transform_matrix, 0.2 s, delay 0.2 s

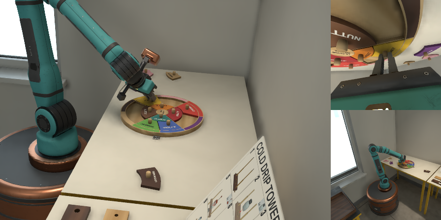R 461 117 37, 14 65 -75, -98 20 -1, 12. Base. Camera 1132 -1115 687, -39 80 -45, 88 46 6
matrix: -0.141 -0.981 0.136 0.461 -0.736 0.196 0.648 0.117 -0.662 -0.009 -0.750 0.037; gripper: 0.012
base: 0.000 0.000 0.000

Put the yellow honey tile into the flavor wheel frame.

matrix: -0.144 -0.980 0.135 0.461 -0.736 0.198 0.647 0.117 -0.661 -0.007 -0.750 0.036; gripper: 0.034
